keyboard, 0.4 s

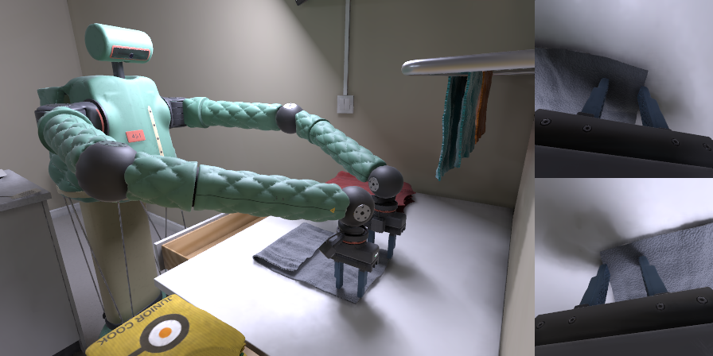R 177 462 609, 0 100 0, -77 0 64, 44. L 307 462 766, 0 100 0, 77 0 -64, 43. Base. Camera 1285, -1 29 96, 100 4 0

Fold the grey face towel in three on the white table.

R> a1 f9 L> d1 f9
